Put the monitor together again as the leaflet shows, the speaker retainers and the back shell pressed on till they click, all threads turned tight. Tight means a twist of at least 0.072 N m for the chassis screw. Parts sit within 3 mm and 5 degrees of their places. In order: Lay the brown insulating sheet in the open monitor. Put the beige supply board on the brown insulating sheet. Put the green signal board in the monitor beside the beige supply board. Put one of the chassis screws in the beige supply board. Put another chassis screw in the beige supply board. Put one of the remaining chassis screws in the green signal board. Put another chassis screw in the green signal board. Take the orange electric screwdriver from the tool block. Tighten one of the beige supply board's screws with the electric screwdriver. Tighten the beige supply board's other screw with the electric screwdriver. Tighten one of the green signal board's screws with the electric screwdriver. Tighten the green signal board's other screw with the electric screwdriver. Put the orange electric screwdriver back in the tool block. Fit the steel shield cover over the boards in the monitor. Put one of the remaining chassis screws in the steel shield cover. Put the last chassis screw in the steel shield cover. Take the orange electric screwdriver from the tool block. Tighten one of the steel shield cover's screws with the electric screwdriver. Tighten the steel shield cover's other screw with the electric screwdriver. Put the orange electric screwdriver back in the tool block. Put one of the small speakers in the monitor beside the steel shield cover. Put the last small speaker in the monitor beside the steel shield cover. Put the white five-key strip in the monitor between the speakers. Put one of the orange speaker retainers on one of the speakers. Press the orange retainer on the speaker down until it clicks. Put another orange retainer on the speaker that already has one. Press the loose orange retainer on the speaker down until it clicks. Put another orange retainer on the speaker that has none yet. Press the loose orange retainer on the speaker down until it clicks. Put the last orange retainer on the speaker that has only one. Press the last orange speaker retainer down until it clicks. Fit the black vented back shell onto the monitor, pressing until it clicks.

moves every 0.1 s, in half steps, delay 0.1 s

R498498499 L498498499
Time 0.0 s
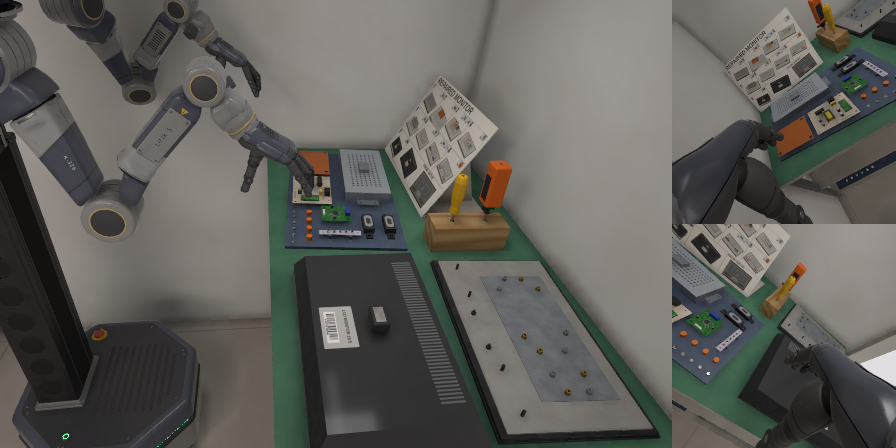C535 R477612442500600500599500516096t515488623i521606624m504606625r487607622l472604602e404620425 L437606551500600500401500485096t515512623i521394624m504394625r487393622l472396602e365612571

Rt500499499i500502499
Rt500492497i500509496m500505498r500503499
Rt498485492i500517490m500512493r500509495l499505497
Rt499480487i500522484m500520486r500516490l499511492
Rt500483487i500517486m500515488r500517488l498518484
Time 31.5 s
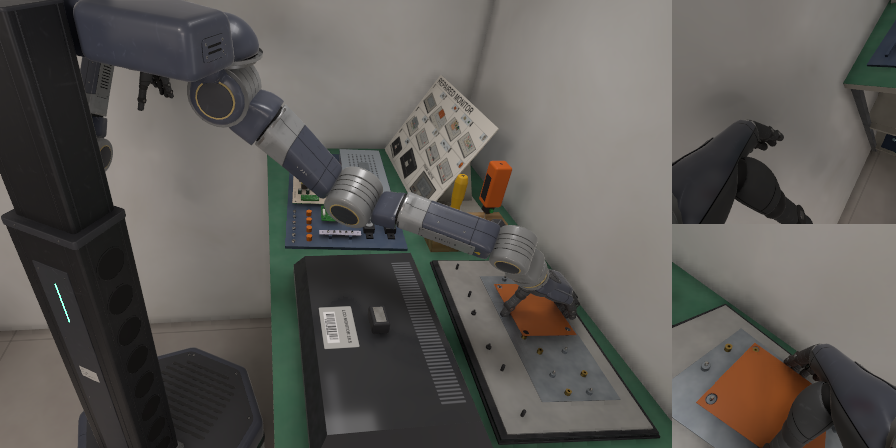C535 R613663419508599511598490519096t516479618i521603625m504601625r487599621l472598606e514612436 L380620562500600500462500407096t515512623i521394624m504394625r487393622l472396602e353636508

Rt499497498i500505498m500504500r500504500l500503499
Rt501496497i500505498m500505500r500505500l500503498
Rt500494496i500511494m500512495r500514495l500512492
Rt499497497i500510494
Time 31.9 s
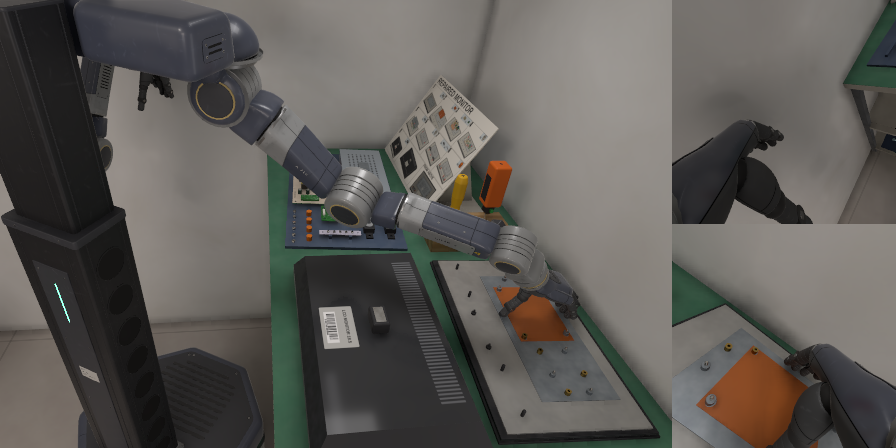C535 R613663419508599511598490519096t516475616i521605624m504606625r487604621l472601604e514612436 L380620562500600500462500407096t515512623i521394624m504394625r487393622l472396602e353636508

Rt499501500i500509495l500510494
Rt500505503
Rt501505504i500501499
Rt497504503l500501499
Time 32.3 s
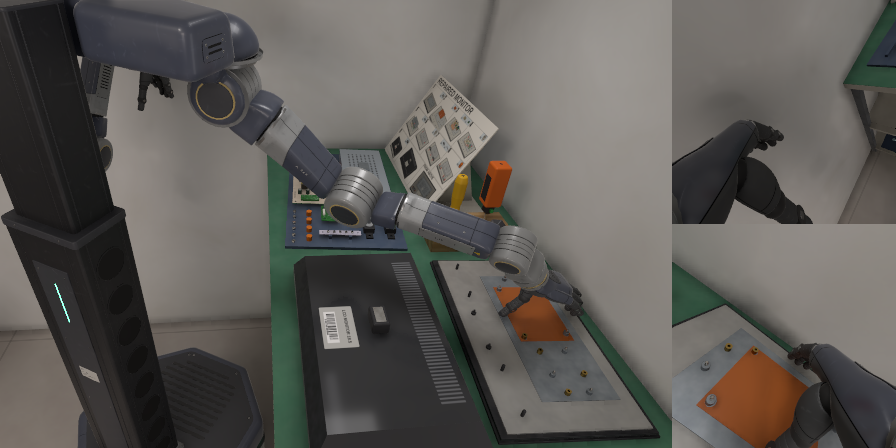C535 R613663419508599511598490519096t515475616i521615619m504615620r487616617l472612597e514612436 L380620562500600500462500407096t515512623i521394624m504394625r487393622l472396602e353636508

Rt496501501
Rt500502500
R498496499t502503500
R498486499
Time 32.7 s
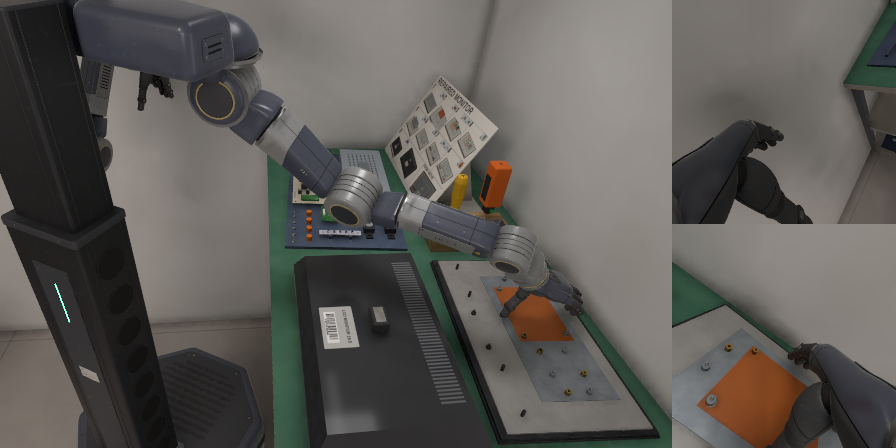C535 R613663419508599511598490519096t514478618i521615619m504615620r487616617l472613596e514612436 L380620563500600500462500407096t515512623i521394624m504394625r487393622l472396602e353636508

R498472499
R498466499t500499500
R496468499
R496480499
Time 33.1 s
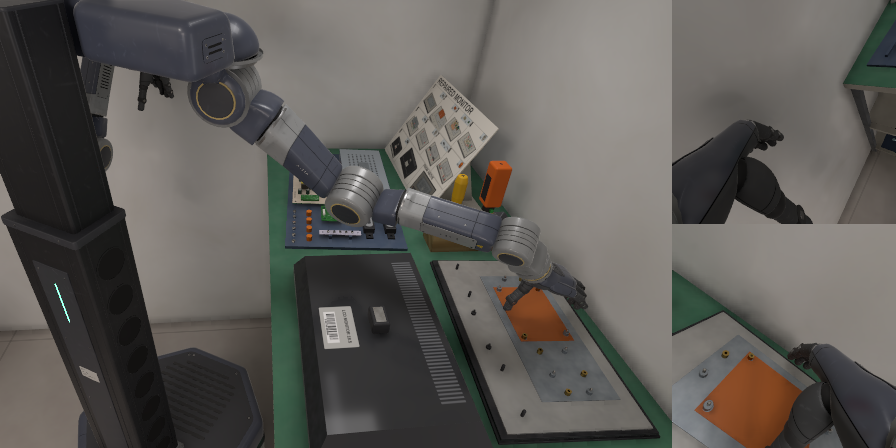C535 R613657419508599511598490519096t515479618i521615619m504615620r487616617l472613596e514612437 L380620562500600500462500407096t515512623i521394624m504394625r487393622l472396602e353636508

hold
hold
R498484499
R498468499
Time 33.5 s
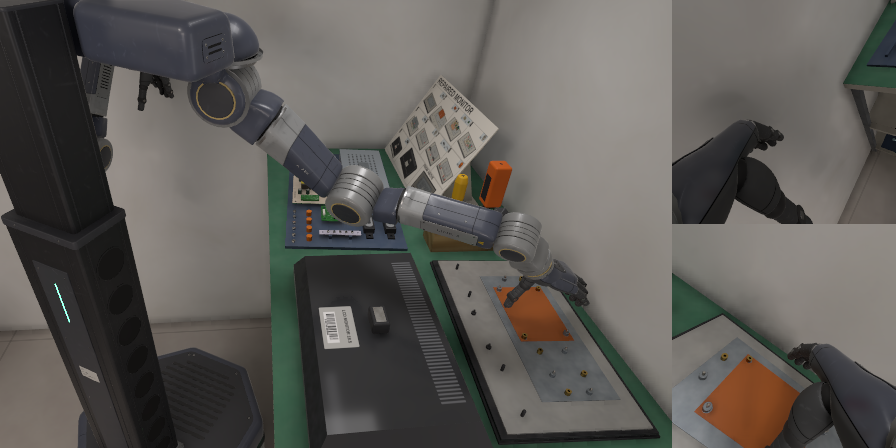C535 R613656419508599511598490519096t515478618i521615619m504615620r487616617l472613596e514612437 L380620562500600500462500407096t515512623i521394624m504394625r487393622l472396602e353636508

R498460499
R497466501
R498478499
hold
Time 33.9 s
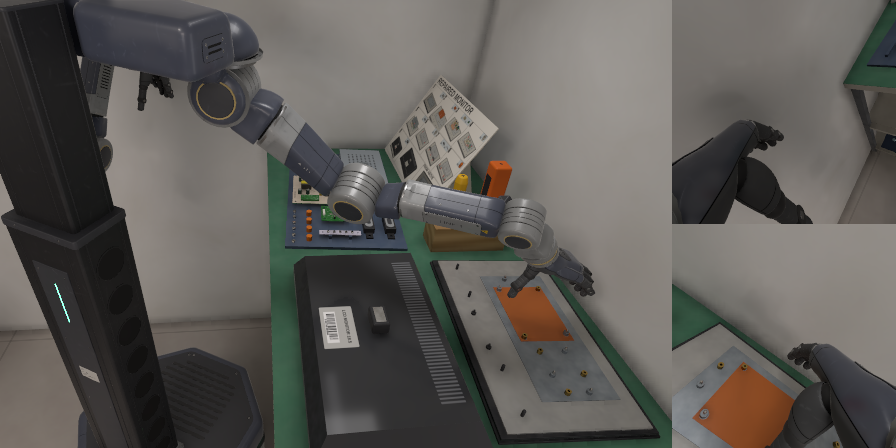C535 R613649419508599511598490519096t515478618i521615619m504615620r487616617l472613596e515611438 L380620562500600500462500407096t515512623i521394624m504394625r487393622l472396602e353636508

hold
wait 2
Rm500499500
Rt500502502i498498502m500483502r500492502l500498501
Rt500505503i496495503m500449490r500459500l501482509
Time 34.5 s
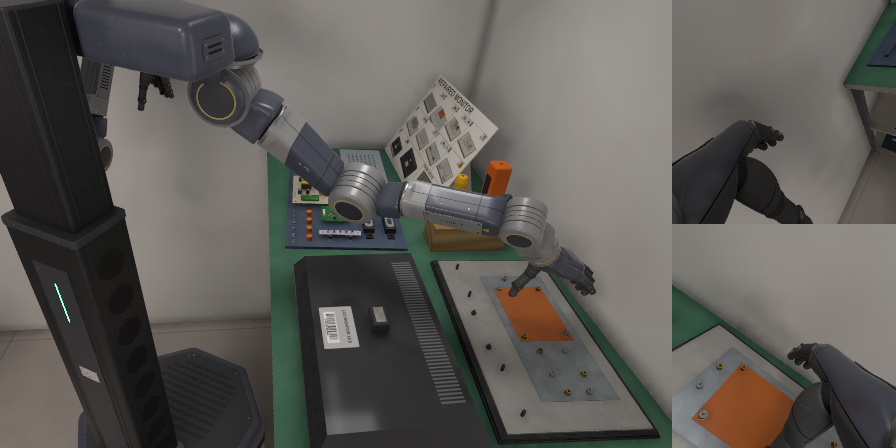C535 R613648419508599511598490519096t515478618i521615619m504615620r487616617l472613596e515611437 L380620562500600500462500407096t515512623i521394624m504394625r487393622l472396602e353636508

Rt500508505i495492504m501437470r501433479l505444504
Rt500508504i496492503m502450456r502438453l507430477
Ri498495502m502477465r504466451l506449456
Rr502491471l504480462
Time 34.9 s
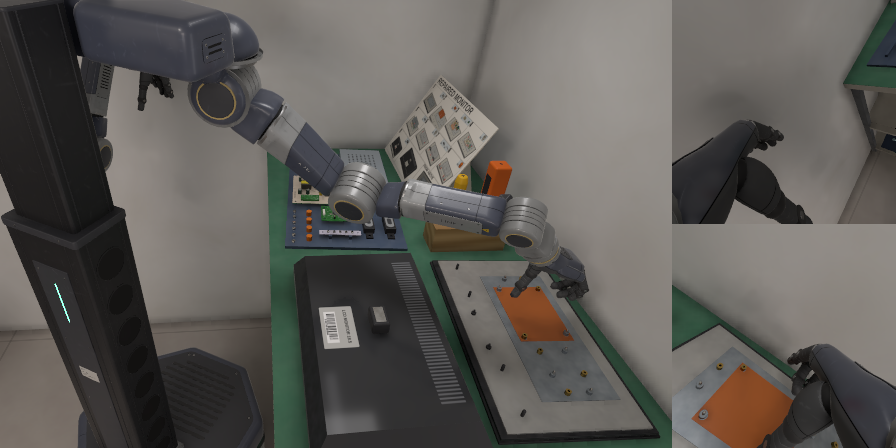C535 R613648419508599511598490519079t515485622i516608623m505550593r488549597l475558600e515611437 L380620562500600500462500407096t515512623i521394624m504394625r487393622l472396602e353636508

Rm500498494r500499490l501498484
hold
Rr500500498l501500498e498502493
Re494506481
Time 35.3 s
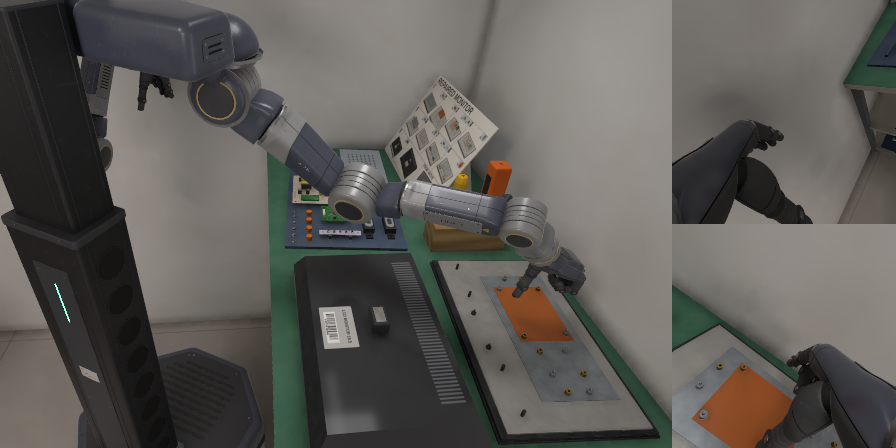C535 R613648419508599511598490519072t515488623i515605624m506543575r490540567l478538563e515611437 L380620562500600500462500407096t515512623i521394624m504394625r487393622l472396602e353636508

Re490510473
Rl500500498e490510473
Re490508473
Re490504473
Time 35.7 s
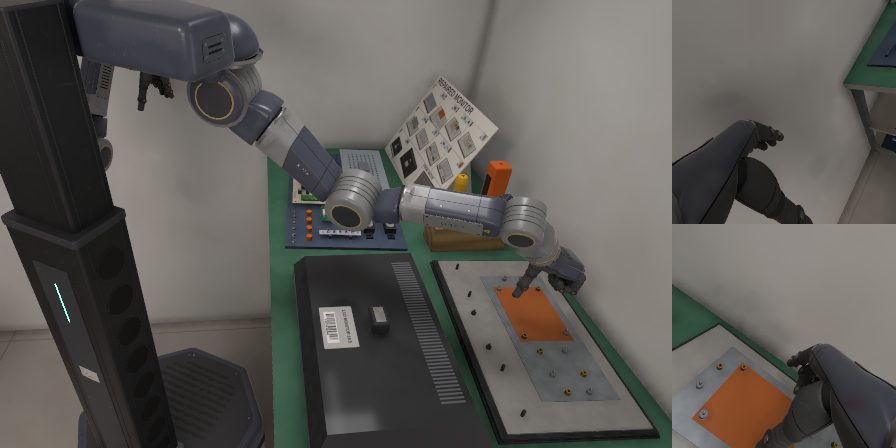C535 R613648419508599511598490519072t515488623i515605624m506543575r490540566l479539561e514612433 L380620562500600500462500407096t515512623i521394624m504394625r487393622l472396602e353636508

hold
hold
R495498502i500499500
R484496509t500509501i500491501
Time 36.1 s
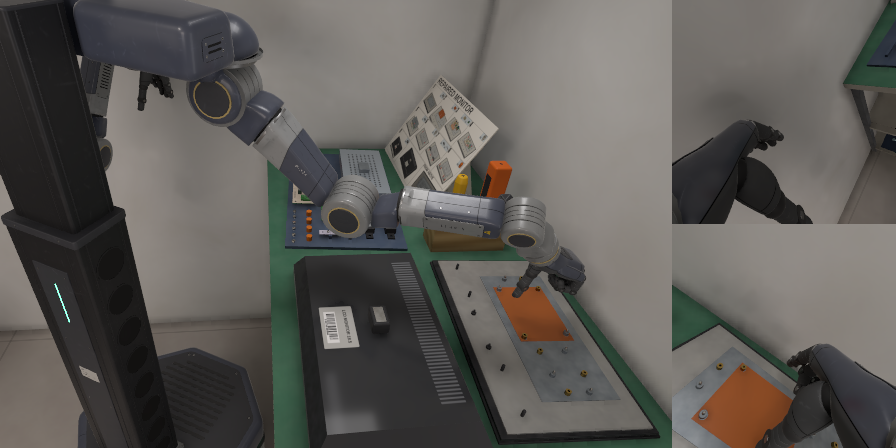C535 R613648419508599511598490519072t515488623i515605624m506543575r490540566l479539560e512613429 L380620562500600500462500407096t515512623i521394624m504394625r487393622l472396602e353635507

R467494520t500511501i500489501
R447490536499500502500t500512501i500485501
R429488551499502502500t500512500i500486500
R418486558499502502500t500512500i500487500
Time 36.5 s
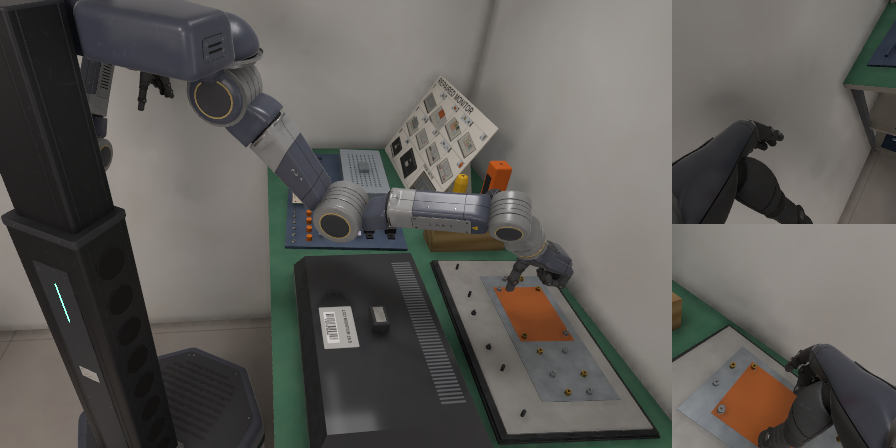C535 R607647424507599511598491519055t515499624i515593625m506543575r490540566l479539560e507619433 L380620562500600500462500407096t515512623i521394624m504394625r487393622l472396602e353635507

R412486562499502502500t500512500i500495500e434552523
R410486563499502504500t500505500i500494500
R410486563t500504500
R411486564499502502500t500503500
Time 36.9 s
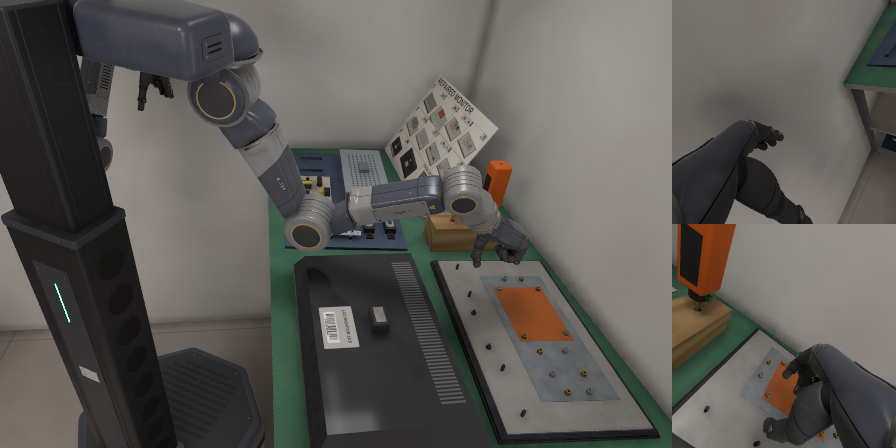C535 R588645437507599510598492517036t515512624i515582625m506543575r490540566l479539560e493631438 L380620563500600500462500407096t515512623i521394624m504394625r487393622l472396602e353636507

R413488567499502502500
R415488572499502504500i500497500m500500499
R416490574t500503500i500495500m501500497r500500498l500501498
R422494576499502504500t500501500i500498500m501500500r500501500l500501500
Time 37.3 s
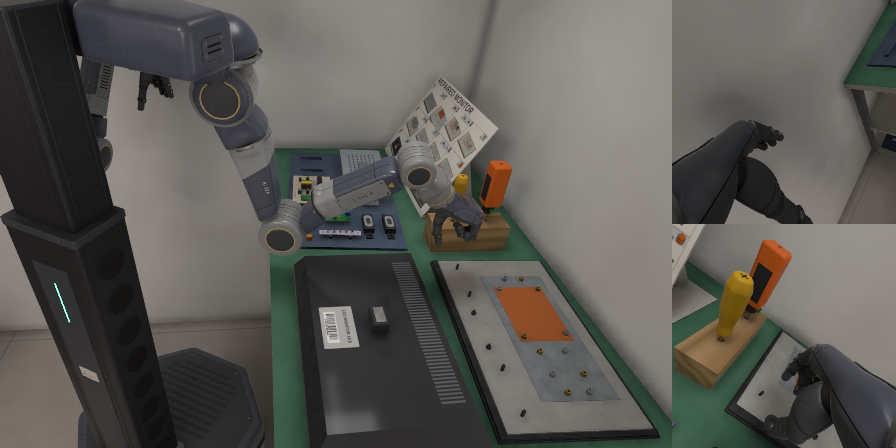C535 R570642451506599508599493515032t515514624i515578625m506543575r490540566l479539560e479637443 L380620563500600500462500407096t515512623i521394624m504394625r487393622l472396602e353636508

R425496580i500502500m500500501r500500501
R428496583499502502500
R432496584499502502500
R433498587499502504500
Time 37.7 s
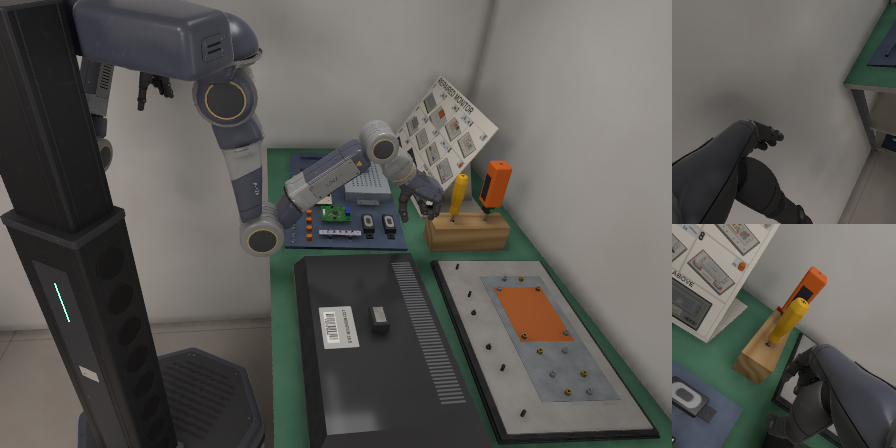C535 R553641469505600507599494514030t515515624i515577625m506543574r490540566l478539560e467640444 L380620563500600500462500407096t515512623i521394624m504394625r487393622l472396602e353636507

R433500587
R434498585499502502500
R434498585497502501500
R433498587
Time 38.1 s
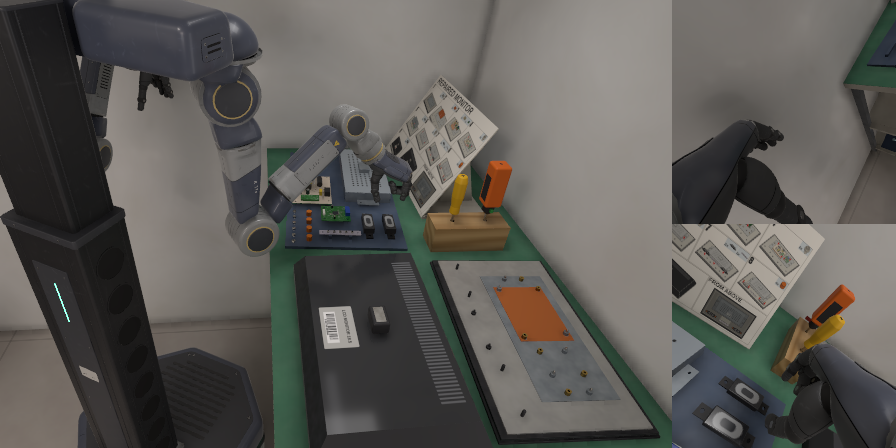C535 R539641488504600506599496512030t515515624i515578625m506543574r490540566l478539560e464640444 L380620563500600500462500407096t515512623i521394624m504394625r487393622l472396602e353636507

R435500587499502504500
R439500589
R443500590499502502500e536490536
R446502593499502502500
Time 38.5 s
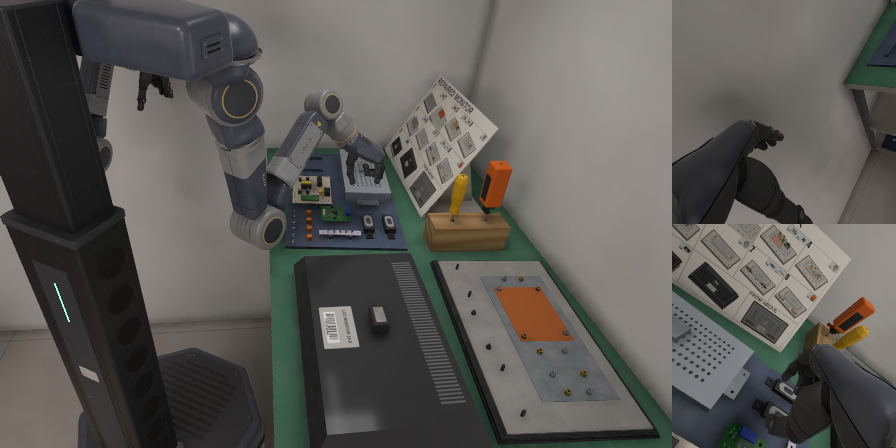C535 R525641507503600504599497511030t515515624i515578625m506543574r490540566l478539560e467639449 L380620563500600500462500407096t515512623i521394624m504394625r487393622l472396602e353636507

R450504595499502502500
R453506596499502502500
R457506597499502502500
R460506600499500504500
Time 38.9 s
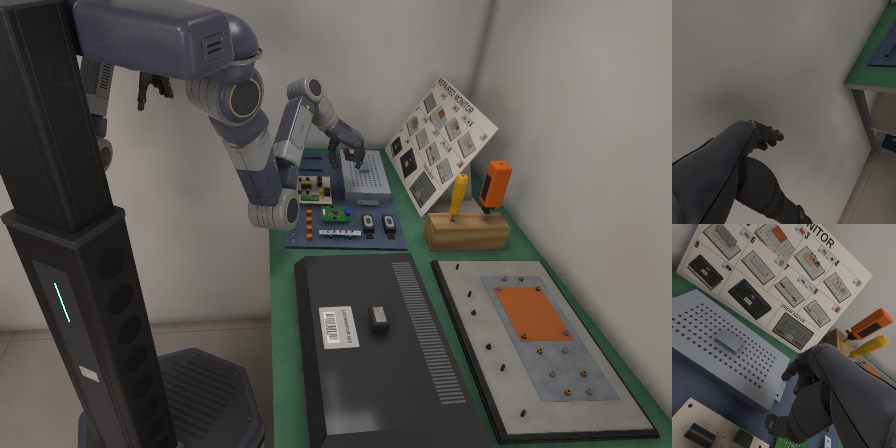C535 R514642528502600503600498509031t515515624i515578625m506543574r490540566l478539560e474636461 L380620563500600500462500407096t515512623i521394624m504394625r487393622l472396602e353636507

R462506601499500504500
R463506599499502502500
R463506597
R465506594500502500500
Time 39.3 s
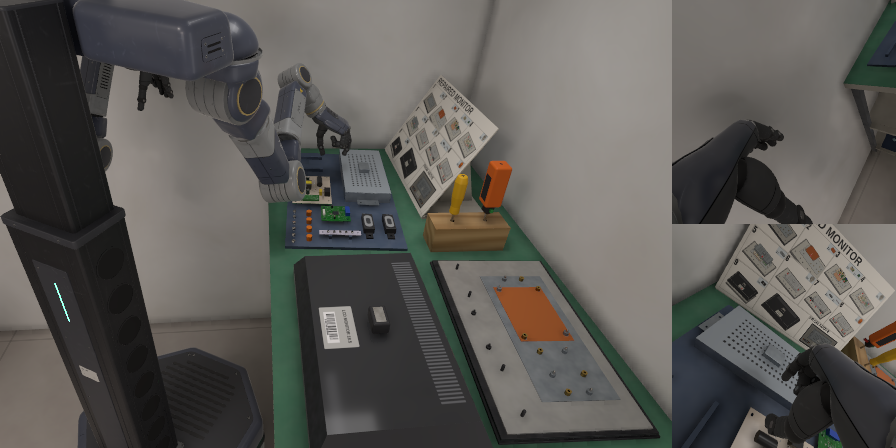C535 R505644551500600501600499508031t515515624i515578625m506543574r490540566l478539560e477628478 L380620563500600500462500407096t515512623i521394624m504394625r487393622l472396602e353636507

R467506586499502502500
R475504565
R483502543
R493500519
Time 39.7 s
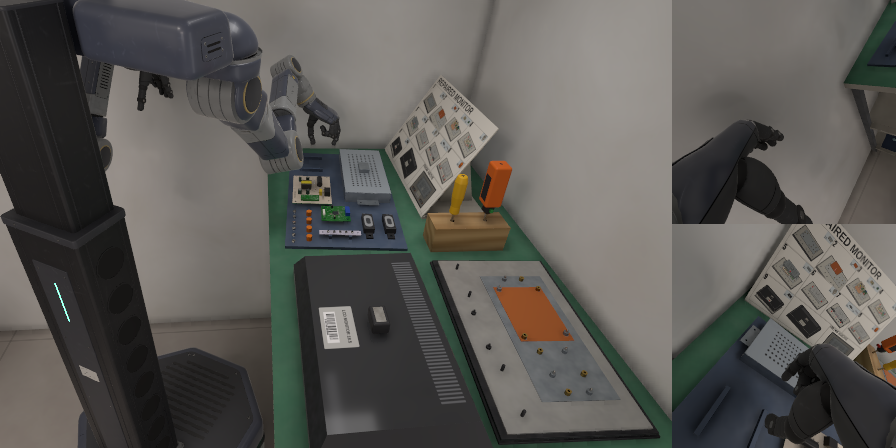C535 R498645569500600500600500506031t515515624i515578625m506543574r490540566l478539560e474618492 L379620563500600500462500407096t515512623i521394624m504394625r487393622l472396602e353636507

hold
hold
hold
hold
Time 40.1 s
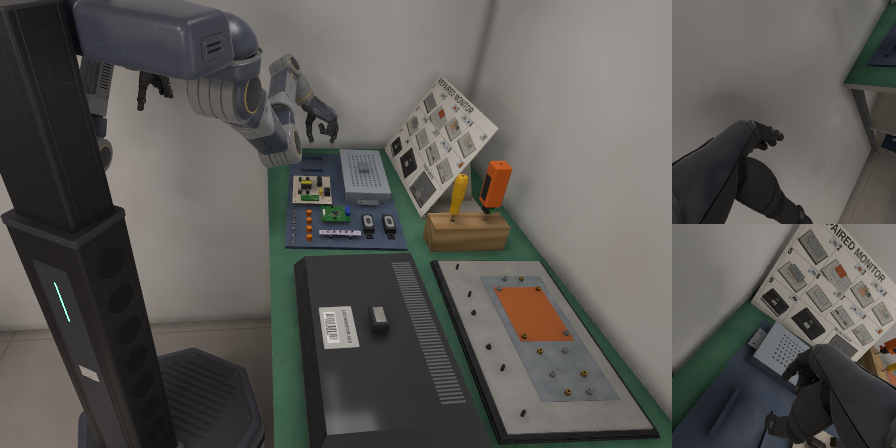C535 R498645572500600500600500506031t515515624i515578625m506543574r490540566l478539560e473616494 L379620563500600500462500407096t515512623i521394624m504394625r487393622l472396602e353636507

hold
hold
R501498496
hold
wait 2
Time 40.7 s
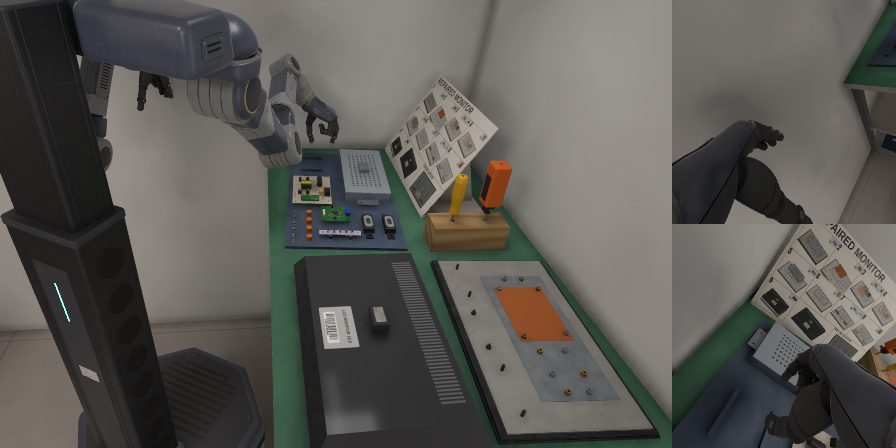C535 R498645572500600500600500506031t515515624i515578625m506543574r490540566l478539560e473616494 L379620563500600500462500407096t515512623i521394624m504394625r487393622l472396602e353636507

R503504499
R504506499498502499500
hold
R501500498
hold
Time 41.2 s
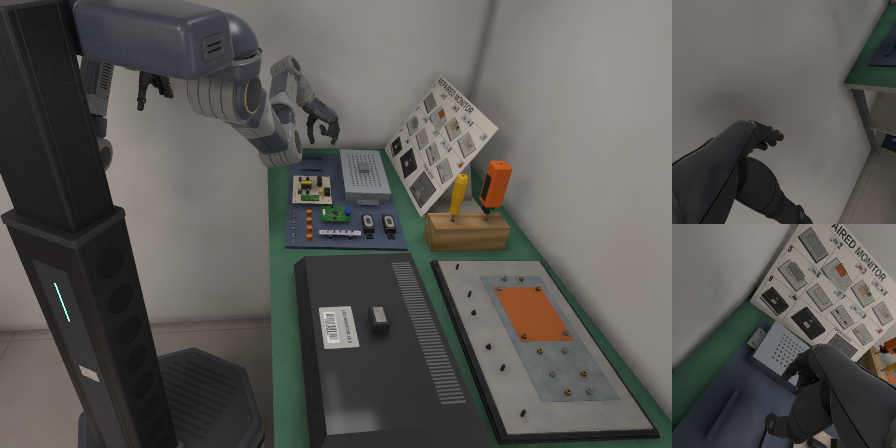C535 R498646572500600499600500505031t515515624i515578625m506543574r490540566l478539560e473616494 L379620563500600500462500407096t515512623i521394624m504394625r487393622l472396602e353636507

hold
hold
B496499500
B486497500
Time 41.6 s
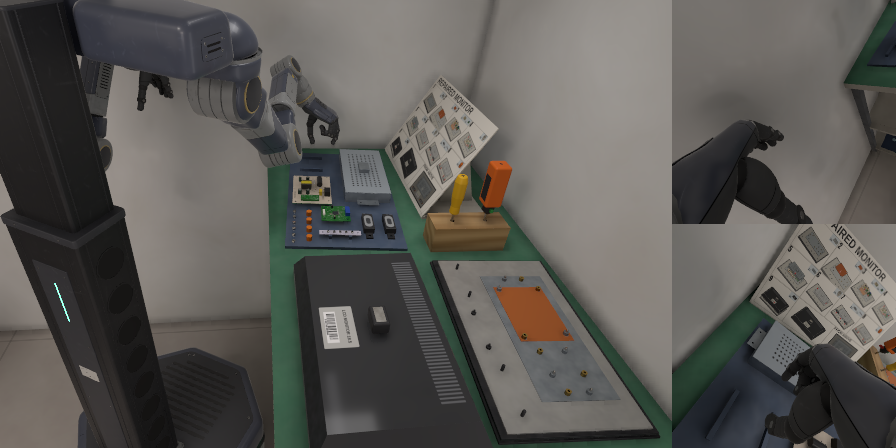C535 R498647572500600499600500505031t515515624i515578625m506543574r490540566l478539560e473616494 L379620563500600500462500407096t515512623i521394624m504394625r487393622l472396602e353636507

B471495500
B458493499
B449491499
B444489499
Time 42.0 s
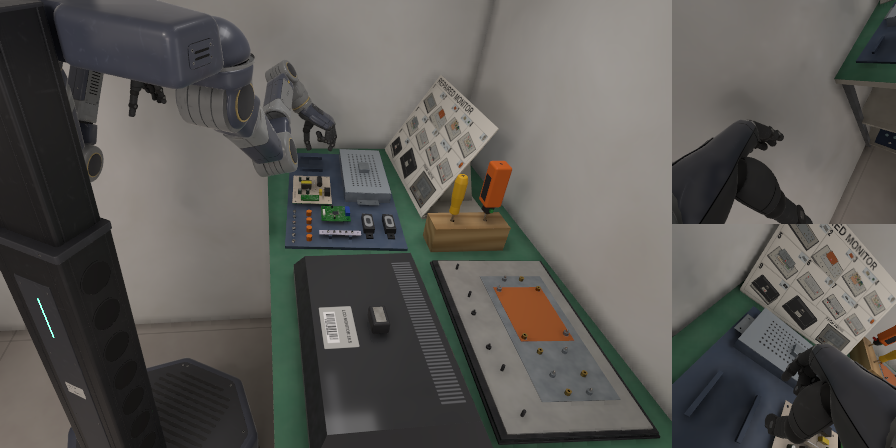C535 R496647558500600499600500505031t515515624i515578625m506543574r490540566l478539560e471616483 L377620549500600499462499407096t515512623i521394624m504394625r487393622l472396602e350636496

B444489499
B450491499
B459493500
B472495500
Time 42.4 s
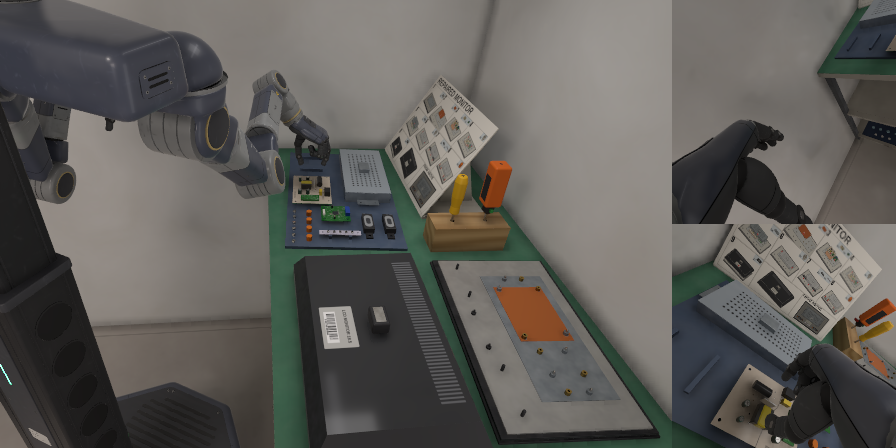C535 R492646534500600500600500505031t515515624i515578625m506543574r490540566l478539560e466616459 L372619525500600500462500408096t515512623i521394624m504394625r487393622l472396602e346636473

B487498500
hold
hold
hold
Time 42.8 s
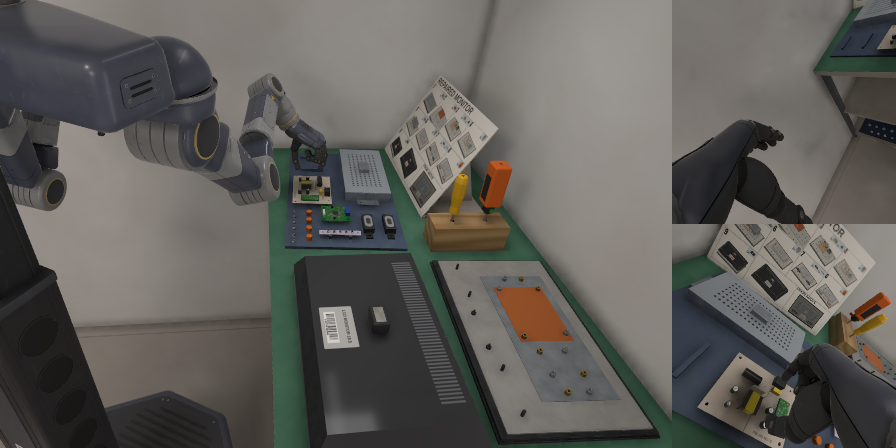C535 R490646529500600500600500505031t515515624i515578625m506543574r490540566l478539560e465616452 L371620521500600500462500407096t515512623i521394624m504394625r487393622l472396602e344636465

hold
hold
hold
hold
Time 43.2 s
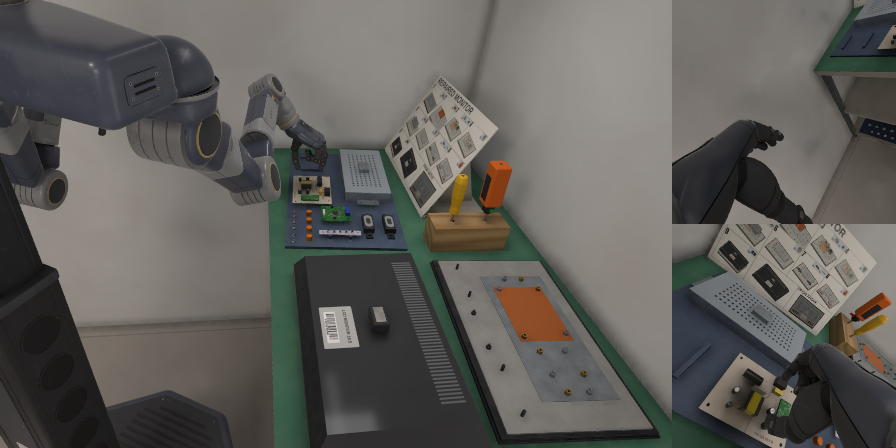C535 R490646529500600500600500505031t515515624i515578625m506543574r490540566l478539560e465616452 L371620520500600500462500407096t515512623i521394624m504394625r487393622l472396602e344636466

hold
hold
R499506497
R499512497
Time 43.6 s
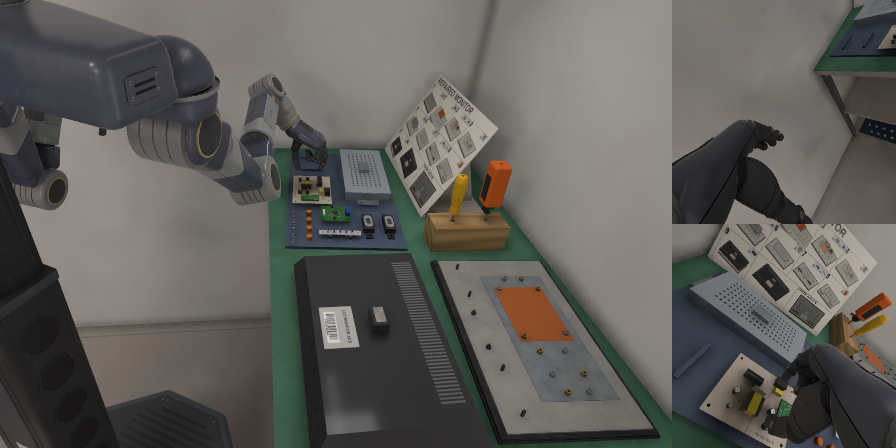C535 R490647530500600499600500505031t515515624i515578625m506543574r490540566l478539560e465616452 L371620521500600500462500407096t515512623i521394624m504394625r487393622l472396602e344636466

R499514497
R499514497
hold
hold
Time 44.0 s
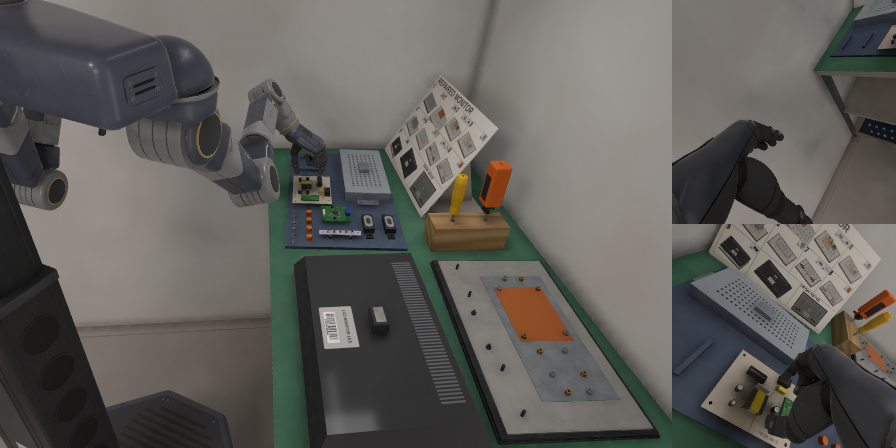C535 R490650529500600499600500505031t515515624i515578625m506543574r490540566l478539560e464617451 L371620521500600500462500407096t515512623i521394624m504394625r487393622l472396602e344636466

hold
R498514499503498499500
R497530501
R498538499
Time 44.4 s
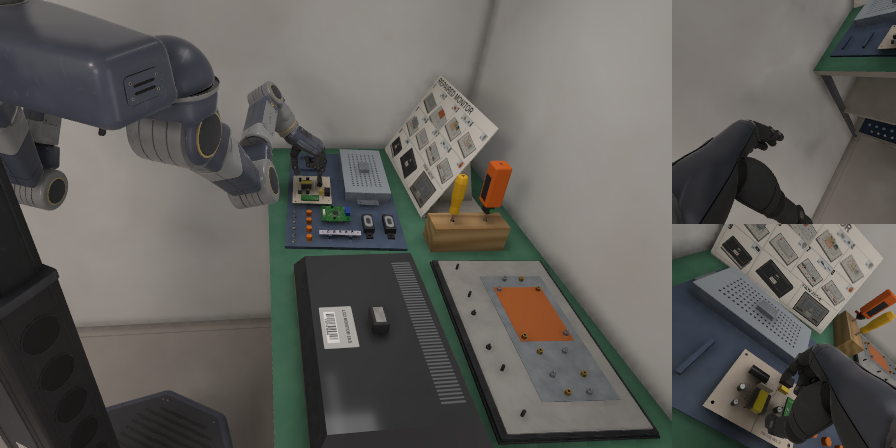C535 R490652530500600500600500506031t515515624i515578625m506543574r490540566l478539560e464617451 L371620521500600500462500407096t515512623i521394624m504394625r487393622l472396602e344636466

R500536500
R500532500
R501526498
R499514497
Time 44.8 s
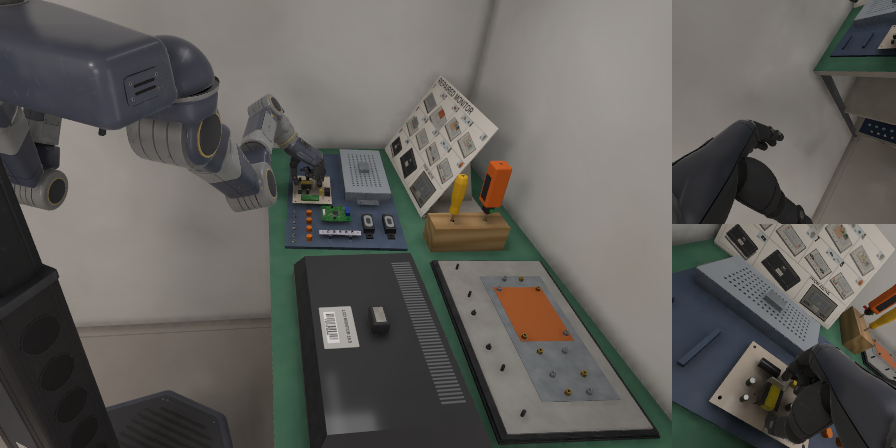C535 R490660530500600500600500506031t515515624i515578625m506543574r490540566l478539560e463618450 L371620521500600500462500407096t515512623i521394624m504394625r487393622l472396602e344636466

R499504496
hold
Rt500504500i500496500
Rt500505500
Rt500505500i500496500
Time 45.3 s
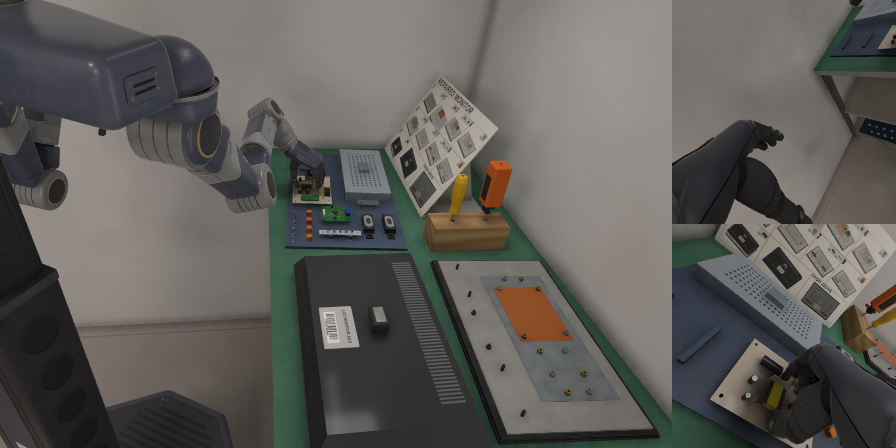C535 R489661530500600500600500506030t515516624i515577625m506543574r490540566l478539560e463619449 L371620521500600500462500407096t515512623i521394624m504394625r487393622l472396602e344636466

Rt500505500i500496500
Rt500504500i500496500
Rt500504500i500496500
Rt500501500i499500500
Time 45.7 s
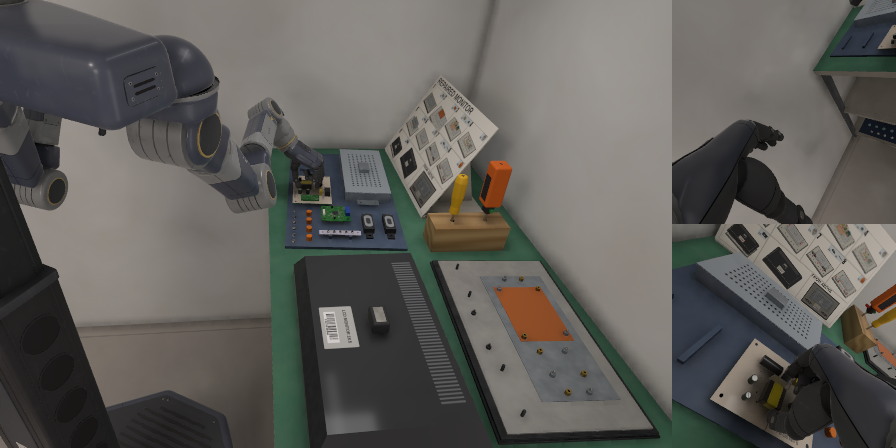C535 R489661530500600500600500506022t515521625i516572625m506543574r490540566l478539560e463619449 L371620521500600500462500407096t515512623i521394624m504394625r487393622l472396602e344636466

Rt501509498i501492498m500500498r500500498l501500499
Rt501518496i502483496m500500497r500500497l501500497
Rt502523494i503478494m500500497
Rm500500497r500500497
Rt502523494i503478494m500500497r500500497l500500498
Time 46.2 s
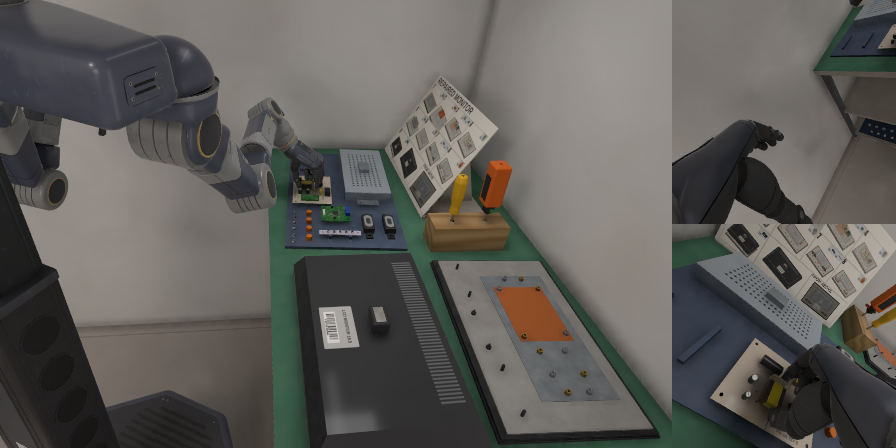C535 R490661530500600500600500506019t515523624i516571625m506543571r490540563l479540557e463619449 L371620521500600500462500407096t515512623i521394624m504394625r487393622l472396602e344636466

Ri502478494m500500497l500500498
Rm500500497r500500497l500500498
Rt502523493m500500497r500500497l501501498
R501496498
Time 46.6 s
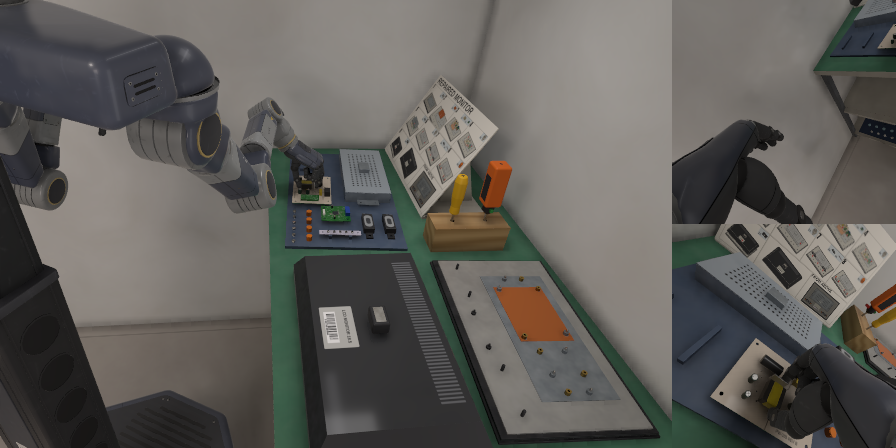C535 R490661530500600500600500506019t515523624i515570625m506543568r490540560l479540555e463619449 L371620521500600500462500407096t515512623i521394624m504394625r487393622l472396602e344636466

R501482498t502519495i503481495m500500497r500501497l500501498
R501466496t501512497i502488497m500500497l500500498
R509456480t500509498i502490498l500500498
R518454462t500511498i501488498m500501498r499501499l500501498
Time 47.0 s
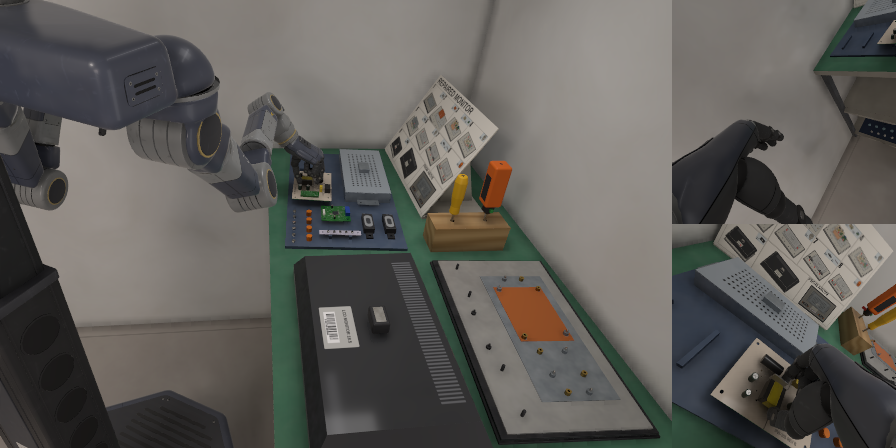C535 R490657530500600501600500506019t516523624i515571625m506543564r490541557l479541552e463619450 L371620521500600500462500407096t515512623i521394624m504394625r487393622l472396602e344636466

R531458437t500514497i501486497
R542462417t501516496i502484496m500502499r500502499
R548464407t501519495i503482495
R548464407t501521494i503480494
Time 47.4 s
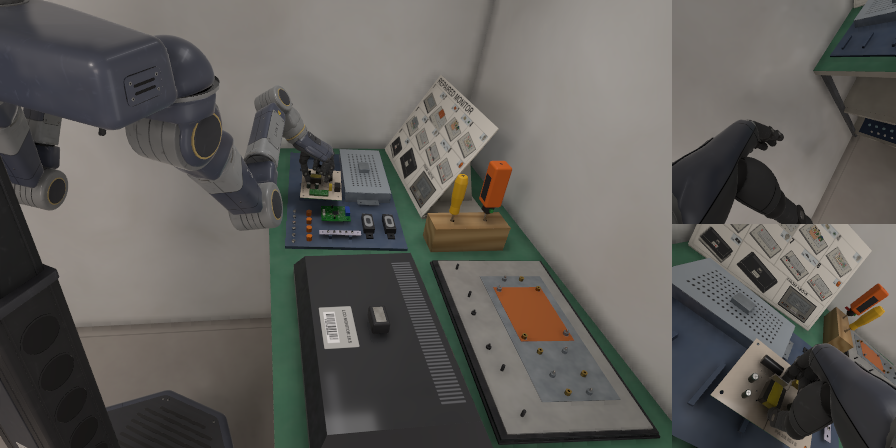C535 R497648515500600501600500506020t515523624i515571625m506545562r490542556l478542551e467624441 L371620521500600500462500407096t515512623i521394624m504394625r487393622l472396602e344636466

R548464407t501523493i502478493
R548466407i502478493r499501500
R552470408t502522494
R557474410e512514453
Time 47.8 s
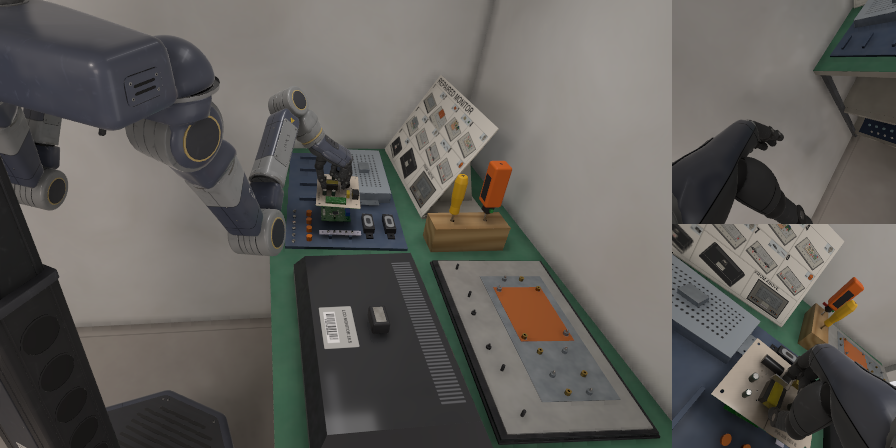C535 R508641495500600501600500506019t515524624i514570625m506545562r490543556l478542551e469631429 L371620521500600500462500407096t515512623i521394624m504394625r487393622l472396602e344636466

R562478414
R566484415
R571490419500498500500
R575494420
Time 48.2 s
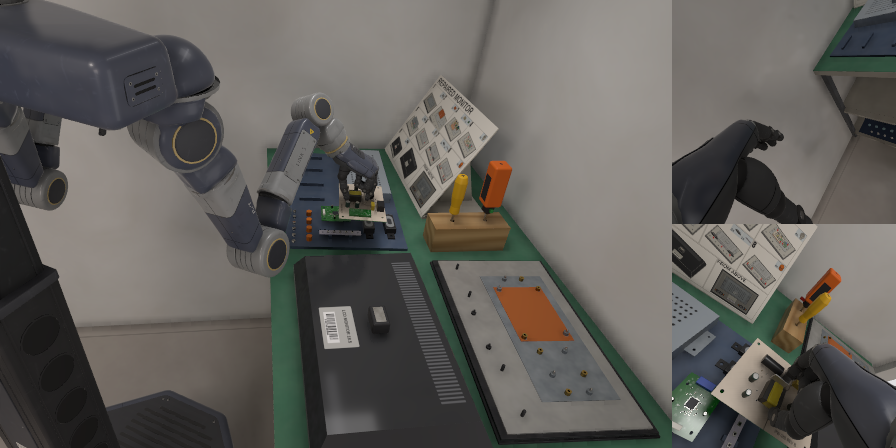C535 R522637477500600501600500506020t515524624i515570625m506545562r490543556l478542551e470634419 L371620521500600500462500407096t515512623i521394624m504394625r487393622l472396602e344635465

R576494423
R577498426
R577498426
R578498424
